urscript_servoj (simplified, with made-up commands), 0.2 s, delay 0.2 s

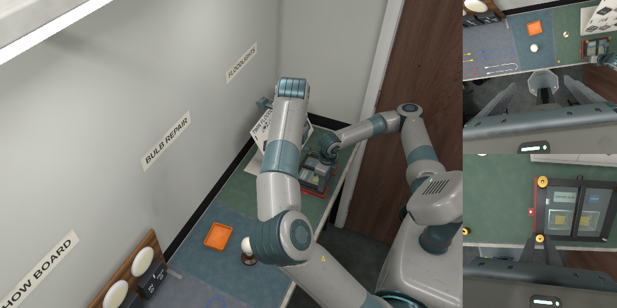R joints 76 76 -84 127 82 -86 57, 441 -407 54, 0 0 -100, -10 -99 0, 21. L joints 140 12 -92 80 -43 105 -106, 461 -7 547, 0 0 -100, 0 -100 0, 128. Torso joints 657. Base. Camera 208 673 1329, 38 -60 -71, -87 -49 -6
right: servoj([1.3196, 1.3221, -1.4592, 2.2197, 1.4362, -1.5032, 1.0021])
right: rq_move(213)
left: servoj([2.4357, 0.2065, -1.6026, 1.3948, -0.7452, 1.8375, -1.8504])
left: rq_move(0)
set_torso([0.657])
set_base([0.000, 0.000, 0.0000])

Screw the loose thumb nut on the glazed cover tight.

right: servoj([1.3180, 1.3196, -1.4611, 2.2157, 1.4370, -1.5019, 2.1059])
right: rq_move(229)
left: servoj([2.4345, 0.2076, -1.6030, 1.3981, -0.7458, 1.8352, -1.8495])
set_torso([0.658])
set_base([0.000, 0.000, 0.0005])
